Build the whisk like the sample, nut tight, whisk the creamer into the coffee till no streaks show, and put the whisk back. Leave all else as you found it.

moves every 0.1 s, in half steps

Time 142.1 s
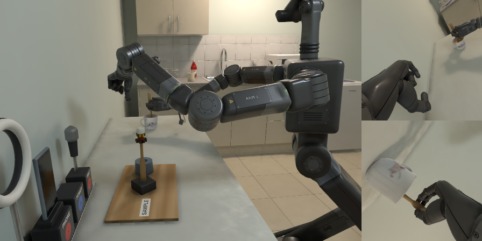C516 R457579610434500575425500434011t516531624i524558626m507558625r490543556l478542551e575537602 L445546495487597522549525416025t517481606i516425608m507456574r490460566l479460559e518545429

hold
hold
hold
hold
hold
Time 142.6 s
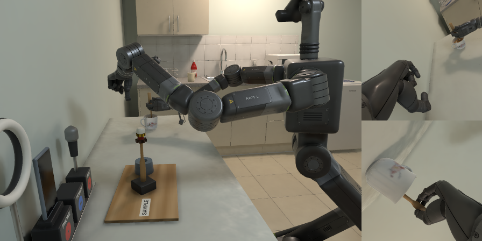C516 R457579610434500575425500434011t516531624i524558626m507558625r490543556l478542551e575537602 L445546495487597522549525416025t517481606i516425608m507456574r490460566l479460559e518545429

hold
hold
hold
hold
hold
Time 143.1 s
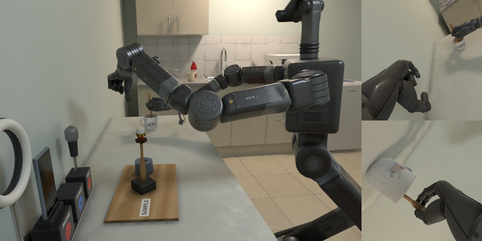C516 R457579610434500575425500434011t516531624i524558626m507558625r490543556l478542551e575537602 L445546495487597522549525416025t517481606i516425608m507456574r490460566l479460559e518545429

hold
hold
hold
hold
hold
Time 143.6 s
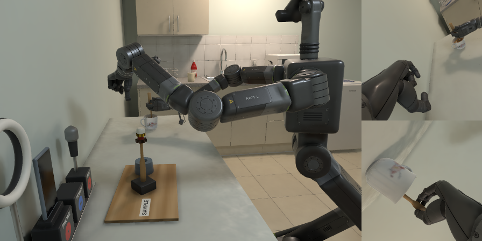C516 R457579610434500575425500434011t516531624i524558626m507558625r490543556l478542551e575537602 L445546495487597522549525416025t517481606i516425608m507456574r490460566l479460559e518545429

hold
hold
hold
hold
hold
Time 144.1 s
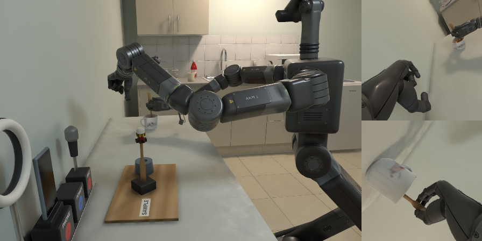C516 R457579610434500575425500434011t516531624i524558626m507558625r490543556l478542551e575537602 L445546495487597522549525416025t517481606i516425608m507456574r490460566l479460559e518545429

hold
hold
hold
hold
hold
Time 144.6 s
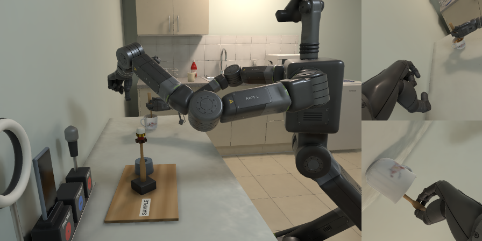C516 R457579610434500575425500434011t516531624i524558626m507558625r490543556l478542551e575537602 L445546495487597522549525416025t517481606i516425608m507456574r490460566l479460559e518545429

hold
hold
hold
hold
hold
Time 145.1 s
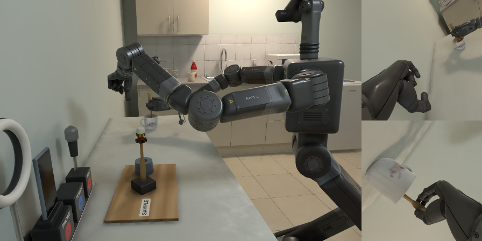C516 R457579610434500575425500434011t516531624i524558626m507558625r490543556l478542551e575537602 L445546495487597522549525416025t517481606i516425608m507456574r490460566l479460559e518545429

hold
hold
Rt503522493
hold
hold
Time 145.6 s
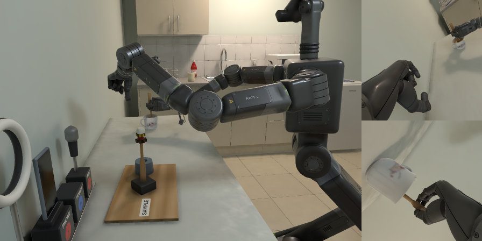C516 R457579610434500575425500434011t516531625i524558626m507558625r490543556l478542551e575537602 L445546495487597522549525416025t517481606i516425608m507456574r490460566l479460559e518545429

hold
hold
hold
hold
hold
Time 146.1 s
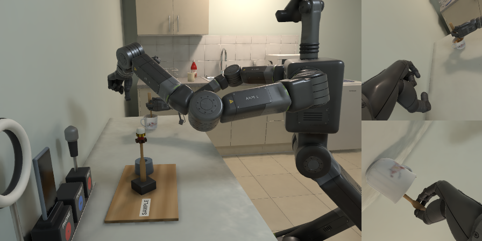C516 R457579610434500575425500434011t516531625i524558626m507558625r490543556l478542551e575537602 L445546495487597522549525416025t517481606i516425608m507456574r490460566l479460559e518545429

R490498497
R481498493498500501500
R482498482
R494496476
R511496476
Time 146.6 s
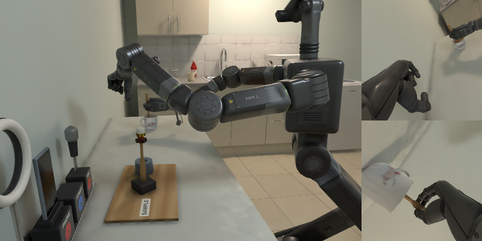C516 R454578607434500575425499434011t517531625i524558626m507558625r490543556l478542551e572539599 L445546495487597522549525416025t517481606i516425608m507456574r490460566l479460559e518545429

R523496484
R529498502
R524498517
R507496525
R493496523
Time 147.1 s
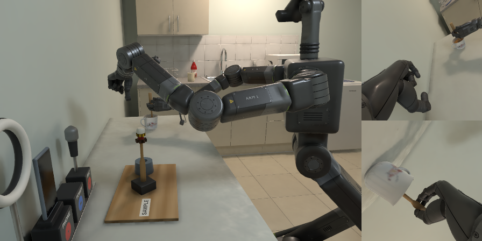C516 R458578609434500575425499434011t517531625i524558626m507558625r490543556l478542551e576538603 L445546495487597522549525416025t517481606i516425608m507456574r490460566l479460559e518545429

R482498512
R478498498
R483498485t501522492m498490496
R494496476
R511496476e497492497
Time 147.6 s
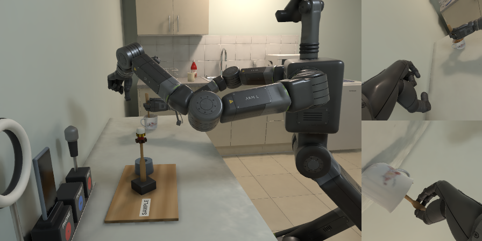C516 R454579607434500575425499434011t516532625i524558626m505558626r490543556l478542551e573540599 L445546495487597522549525416025t517481606i516425608m507456574r490460566l479460559e518545429

R523496484m500491496e504486507
R527498501
R522498517
R509496526
R495496524
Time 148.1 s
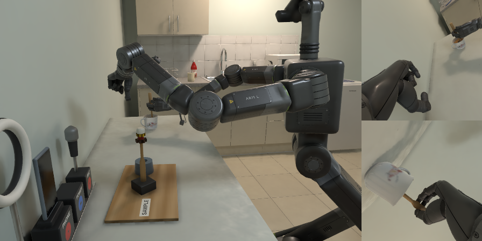C516 R458579609434500575425499434011t516532625i524558626m506558626r490543556l478542551e576537603 L445546495487597522549525416025t517481606i516425608m507456574r490460566l479460559e518545429

R482498513
R476498497
R484498483
R495498474
R510496478
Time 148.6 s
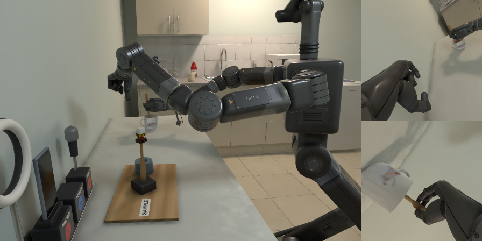C516 R454579607434500575425499434011t516532625i524558626m506558626r490543556l478542551e573539599 L445546495487597522549525416025t517481606i516425608m507456574r490460566l479460559e518545429

R523496484
R529496502
R524498517e511490513
R507496525e505496505
R493496525
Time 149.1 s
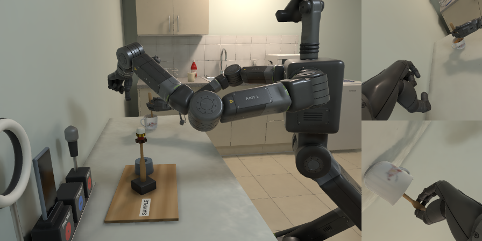C516 R458578609434500575425499434011t516532625i524558626m506558626r490543556l478542551e575537603 L445546495487597522549525416025t517481606i516425608m507456574r490460566l479460559e518545429

R482500513
R478496498
R484496483
R495498474
R511498476
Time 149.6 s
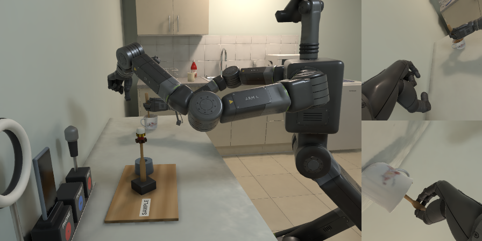C516 R454579607434500575425499434011t516532625i524558626m506558626r490543556l478542551e573539599 L445546495487597522549525416025t517481606i516425608m507456574r490460566l479460559e518545429

R523498484
R528496504
R522496517
R508496523e505496505
R495498526
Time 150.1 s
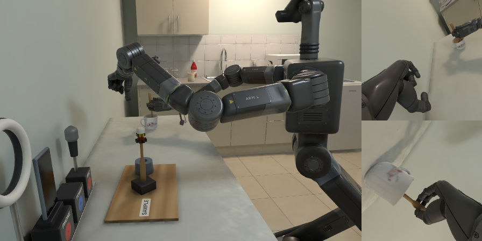C516 R458579609434500575425499434011t516532625i524558626m506558626r490543556l478542551e576538603 L445546495487597522549525416025t517481606i516425608m507456574r490460566l479460559e518545429

R482498513
R478498498
R484496483
R494496476
R511496476
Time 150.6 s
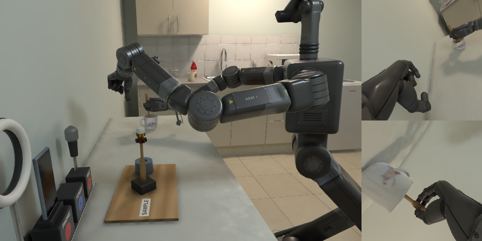C516 R454578607434500575425499434011t516532625i524558626m506558626r490543556l478542551e573539599 L445546495487597522549525416025t517481606i516425608m507456574r490460566l479460559e518545429

R523498484
R527498501
R522498517
R509496526
R495496526e497500495
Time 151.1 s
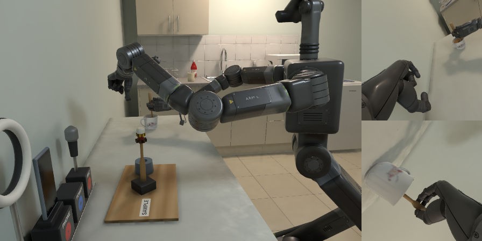C516 R458579609434500575425499434011t516532625i524558626m506558626r490543556l478542551e576538603 L445546495487597522549525416025t517481606i516425608m507456574r490460566l479460559e518545429

R482496513
R476496495
R484500483
R494498476
R510496478
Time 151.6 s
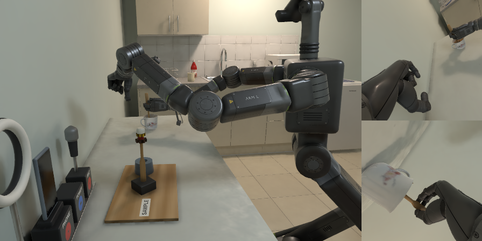C516 R454579607434500575425499434011t516532625i524558626m506558626r490543556l478542551e573539599 L445546495487597522549525416025t517481606i516425608m507456574r490460566l479460559e518545429

R523496484
R529496502
R525498515
R507498525
R493498525
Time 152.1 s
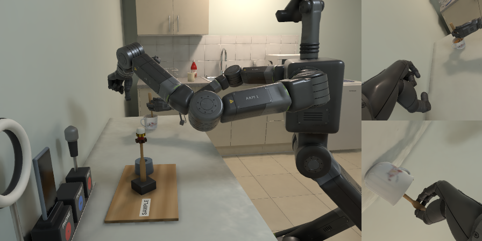C516 R458579609434500575425499434011t516532625i524558626m506558626r490543556l478542551e576538603 L445546495487597522549525416025t517481606i516425608m507456574r490460566l479460559e518545429

R482496513
R478498498e480504476
R484498483
R495496474
R510496478
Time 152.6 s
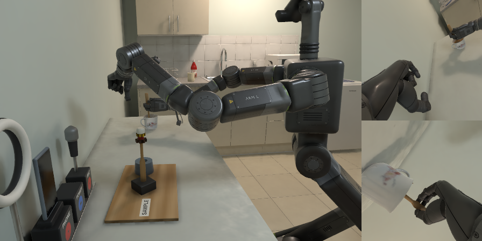C516 R454579607434500575425499434011t516532625i524558626m506558626r490543556l478542551e573539599 L445546495487597522549525416025t517481606i516425608m507456574r490460566l479460559e518545429

R523496486
R529496502
R523498515
R507496525
R495498526
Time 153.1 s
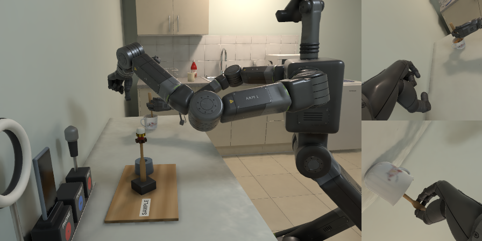C516 R458578609434500575425499434011t516532625i524558626m506558626r490543556l478542551e576538603 L445546495487597522549525416025t517481606i516425608m507456574r490460566l479460559e518545429

R496498515t502521492i497488495m500490495
hold
hold
hold
hold
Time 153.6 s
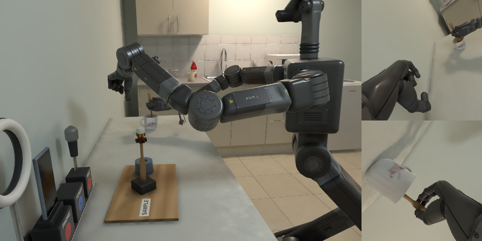C516 R458579610434500575425499434011t516531624i523558625m506558626r490543556l478542551e576538603 L445546495487597522549525416025t517481606i516425608m507456574r490460566l479460559e518545429

hold
hold
hold
hold
hold
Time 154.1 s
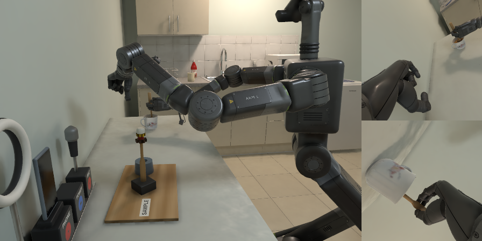C516 R458579610434500575425499434011t516531624i523558625m506558626r490543556l478542551e576538603 L445546495487597522549525416025t517481606i516425608m507456574r490460566l479460559e518545429

hold
hold
hold
hold
hold
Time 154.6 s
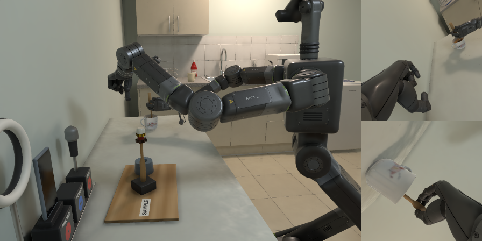C516 R458579610434500575425499434011t516531624i523558625m506558626r490543556l478542551e576538603 L445546495487597522549525416025t517481606i516425608m507456574r490460566l479460559e518545429

hold
hold
hold
hold
hold
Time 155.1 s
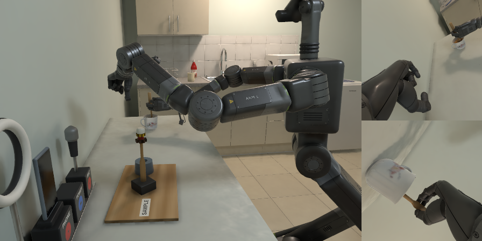C516 R458579610434500575425499434011t516531624i523558625m506558626r490543556l478542551e576538603 L445546495487597522549525416025t517481606i516425608m507456574r490460566l479460559e518545429

hold
hold
hold
hold
hold
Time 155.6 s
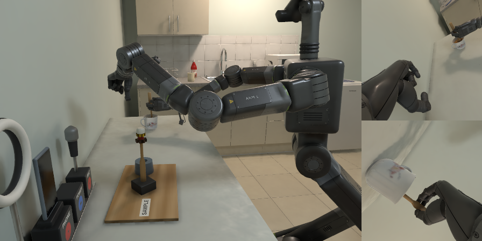C516 R458579610434500575425499434011t516531624i523558625m506558626r490543556l478542551e576538603 L445546495487597522549525416025t517481606i516425608m507456574r490460566l479460559e518545429

hold
hold
hold
hold
hold
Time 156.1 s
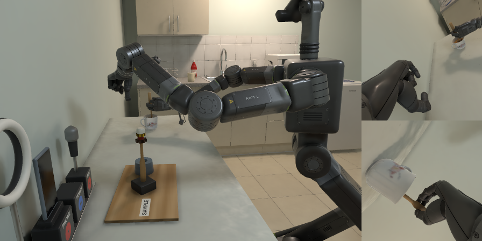C516 R458579610434500575425499434011t516531624i523558625m506558626r490543556l478542551e576538603 L445546495487597522549525416025t517481606i516425608m507456574r490460566l479460559e518545429

hold
hold
hold
hold
hold
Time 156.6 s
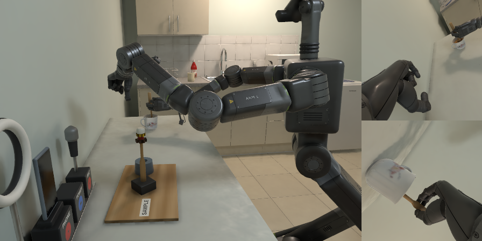C516 R458579610434500575425499434011t516531624i523558625m506558626r490543556l478542551e576538603 L445546495487597522549525416025t517481606i516425608m507456574r490460566l479460559e518545429

hold
hold
hold
hold
Rt501521493i499489496
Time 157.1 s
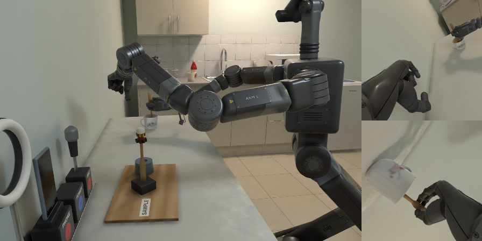C516 R458579610434500575425499434011t516531624i523558625m506558626r490543556l478542551e576538603 L445546495487597522549525416025t517481606i516425608m507456574r490460566l479460559e518545429

hold
hold
hold
hold
hold
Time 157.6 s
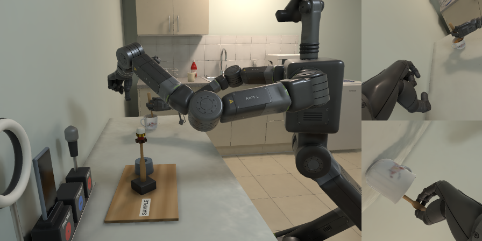C516 R458579610434500575425499434011t515531624i525557625m506558626r490543556l478542551e576538603 L445546495487597522549525416025t517481606i516425608m507456574r490460566l479460559e518545429

hold
hold
hold
Rt502522493i497491497
hold
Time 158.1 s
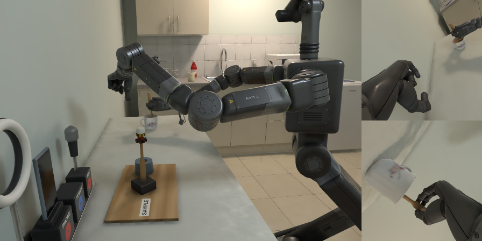C516 R458579610434500575425499434011t515531624i524558626m506558626r490543556l478542551e576538603 L445546495487597522549525416025t517481606i516425608m507456574r490460566l479460559e518545429

hold
Rt503521493i498489496m499489495
hold
hold
hold
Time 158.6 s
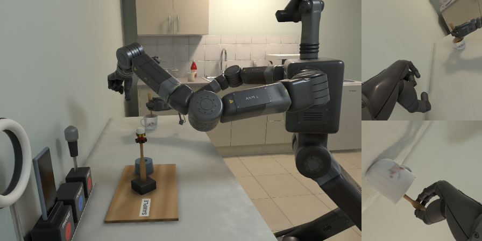C516 R458579610434500575425499434011t516532625i525558626m506558626r490543556l478542551e576538603 L445546495487597522549525416025t517481606i516425608m507456574r490460566l479460559e518545429

hold
hold
hold
hold
hold
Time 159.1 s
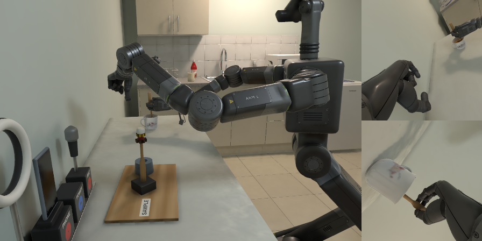C516 R458579610434500575425499434011t516532625i525558626m506558626r490543556l478542551e576538603 L445546495487597522549525416025t517481606i516425608m507456574r490460566l479460559e518545429

hold
hold
hold
hold
hold
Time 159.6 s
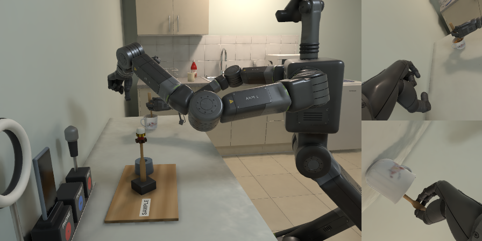C516 R458579610434500575425499434011t516532625i525558626m506558626r490543556l478542551e576538603 L445546495487597522549525416025t517481606i516425608m507456574r490460566l479460559e518545429

hold
hold
hold
hold
hold
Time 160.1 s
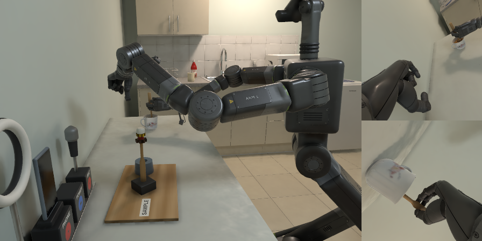C516 R458579610434500575425499434011t516532625i525558626m506558626r490543556l478542551e576538603 L445546495487597522549525416025t517481606i516425608m507456574r490460566l479460559e518545429

hold
hold
hold
hold
hold
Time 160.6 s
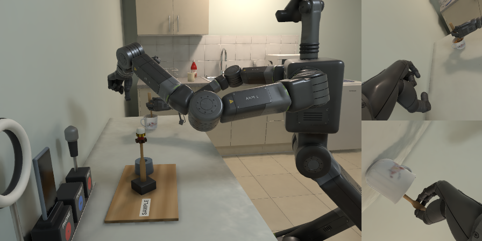C516 R458579610434500575425499434011t516532625i525558626m506558626r490543556l478542551e576538603 L445546495487597522549525416025t517481606i516425608m507456574r490460566l479460559e518545429

hold
hold
hold
hold
hold
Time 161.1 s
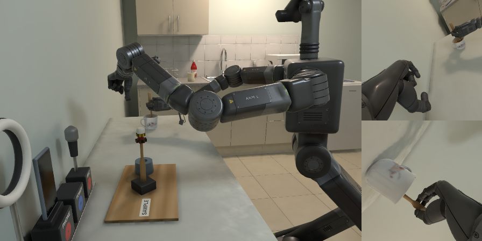C516 R458579610434500575425499434011t516532625i525558626m506558626r490543556l478542551e576538603 L445546495487597522549525416025t517481606i516425608m507456574r490460566l479460559e518545429

hold
hold
hold
hold
hold
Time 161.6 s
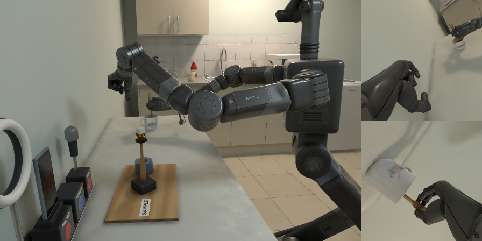C516 R458579610434500575425499434011t516532625i525558626m506558626r490543556l478542551e576538603 L445546495487597522549525416025t517481606i516425608m507456574r490460566l479460559e518545429

hold
hold
hold
hold
hold
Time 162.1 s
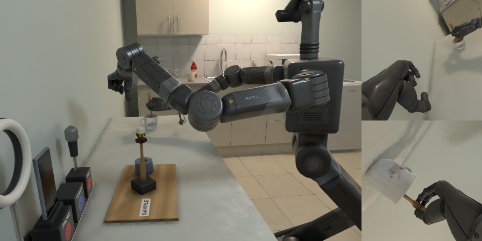C516 R458579610434500575425499434011t516532625i525558626m506558626r490543556l478542551e576538603 L445546495487597522549525416025t517481606i516425608m507456574r490460566l479460559e518545429

hold
hold
hold
hold
hold
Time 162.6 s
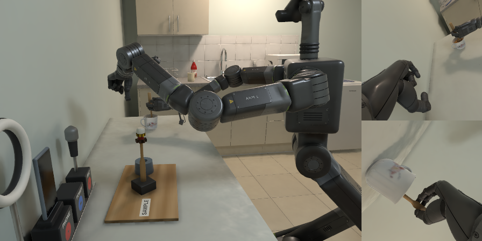C516 R458579610434500575425499434011t516532625i525558626m506558626r490543556l478542551e576538603 L445546495487597522549525416025t517481606i516425608m507456574r490460566l479460559e518545429

hold
hold
hold
hold
hold
